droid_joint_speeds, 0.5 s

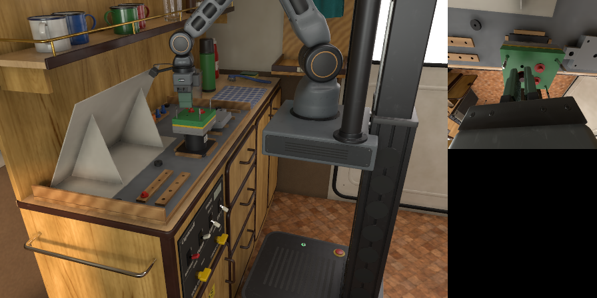R joints -22 21 114 0 45 3, 443 152 978, 0 0 -100, 31 -95 0, 11. Torso joints 537. Base. Camera -80 1121 1341, 34 -83 -44, -93 -37 -2

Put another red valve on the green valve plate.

[-0.01, 0.07, 0.02, 0.00, -0.09, 0.01, 0.92, 0.000, 0.000, 0.000, 0.000]
